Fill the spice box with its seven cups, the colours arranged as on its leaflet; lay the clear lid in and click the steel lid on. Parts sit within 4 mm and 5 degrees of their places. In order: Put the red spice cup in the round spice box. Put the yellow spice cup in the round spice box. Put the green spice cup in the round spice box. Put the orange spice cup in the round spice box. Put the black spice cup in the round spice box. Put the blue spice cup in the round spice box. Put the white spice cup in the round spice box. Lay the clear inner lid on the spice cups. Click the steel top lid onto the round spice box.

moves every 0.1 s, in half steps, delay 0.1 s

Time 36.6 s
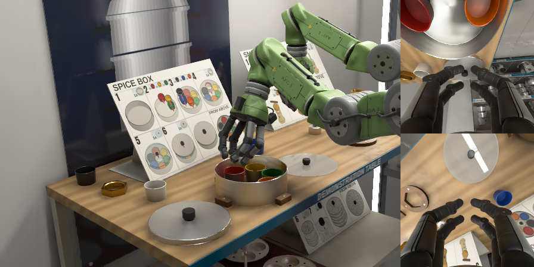C519 R569602621500600500401500484012t518486646i518514647m482514646r482486646e619561566 L512605529463585463562493422012t518514646i518486646m482486646r482514646e573573488

L442482449
L455484459
L468488469
L483492483
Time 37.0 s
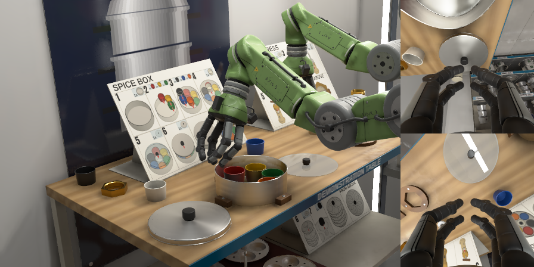C519 R569602621500600500401500484012t518486646i518514647m482514646r482486646e619561566 L501602520463585463562493422012t518514646i518486646m482486646r482514646e568573484

L494496492
hold
hold
hold
hold
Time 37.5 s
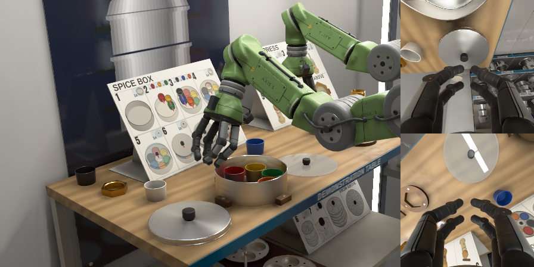C519 R569602621500600500401500484012t518486646i518514647m482514646r482486646e619561566 L500602520462585463562493422012t518514646i518486646m482486646r482514646e568573484

B501500499
B505501491
B513502477
B523502462
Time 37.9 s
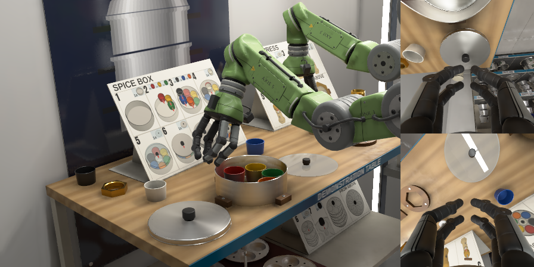C519 R572601624500600500401500487012t518486646i518514647m482514646r482486646e619561568 L500601525461585464560494420012t518514646i518486646m482486646r482514646e566573488

B532502449
B538503439
B541503433
B542503432
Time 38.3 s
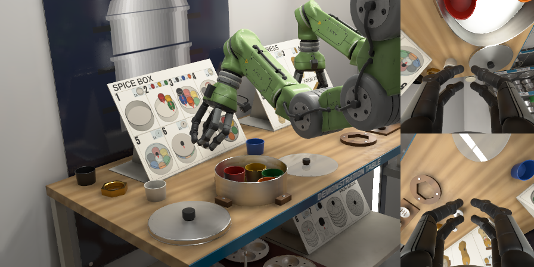C519 R585602644500600500400500504012t518486646i518514647m482514646r482486646e623561580 L498602559456585471545493411012t518514646i518486646m482486646r482514646e557573510

B540503434
B535503442
B528502453
B520502466
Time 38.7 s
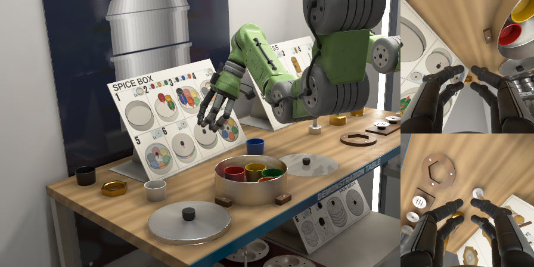C519 R604602660500600500402500522012t518486646i518514647m482514646r482486646e630561590 L503602592451585479528493404012t518514646i518486646m482486646r482514646e552573533

B510501482
hold
hold
hold
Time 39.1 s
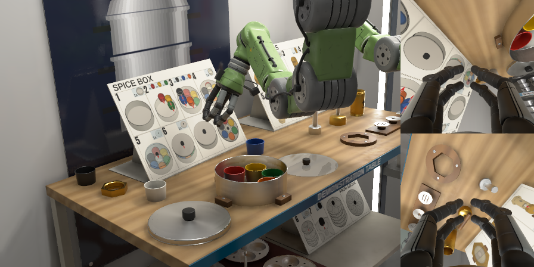C519 R608602662500600500403500525012t518486646i518514647m482514646r482486646e632561591 L505602597450585481525493404012t518514646i518486646m482486646r482514646e552573537

hold
hold
hold
hold
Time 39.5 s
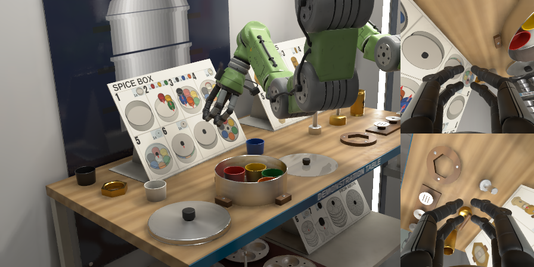C519 R608602662500600500403500525012t518486646i518514647m482514646r482486646e631561592 L504602597450585481525493404012t518514646i518486646m482486646r482514646e552573538

hold
hold
L498496495t500502500i500498500m500499500r500501500
L486494493
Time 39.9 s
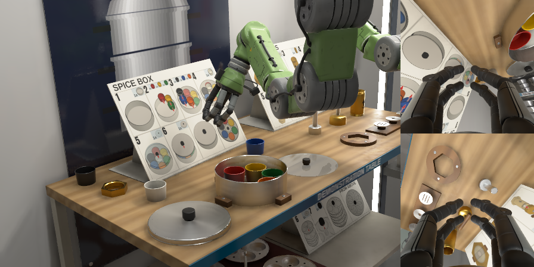C519 R608601662500600500403500525012t518486646i518514647m482514646r482486646e631561592 L504601597450585481525493404012t518514646i518486646m482486646r482514646e552573537

L469488491500502500500
L446478483503506499500m500499500
L424470477503508499500
L404462468502508501500
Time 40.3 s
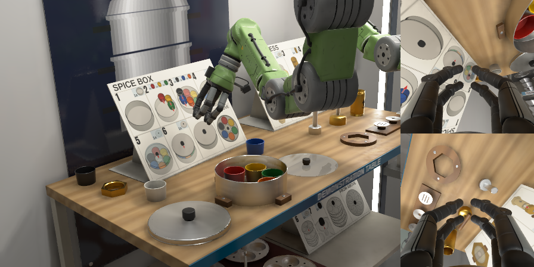C519 R608602662500600500403500525012t518486646i518514647m482514646r482486646e631561592 L496598595450585483523494403015t518516646i518484646m482485646r482515646e549573537

L392456465502510501500
L387454462504510500500
L386454464504510502500
L388454464502510501500
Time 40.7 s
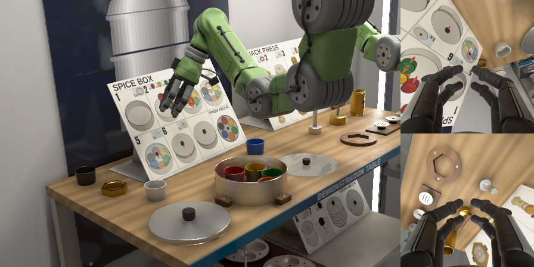C519 R608602662500600500403500525012t518486646i518514647m482514646r482486646e631561592 L469588587449586489515496401015t518516646i518484646m482485646r482515646e536571535

L388454464502510501500
L388452464504512502500
L386456464504512502500
L384470463504510502500
